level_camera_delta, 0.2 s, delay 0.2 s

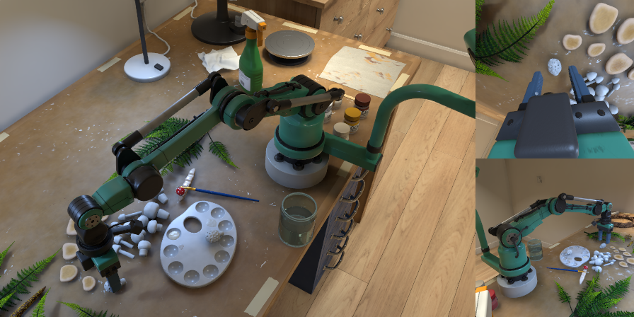R -231 726 429, -1 100 0, -60 0 80, 43. Camera 774, 0 71 70, 100 0 0

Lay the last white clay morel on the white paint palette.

R500527500
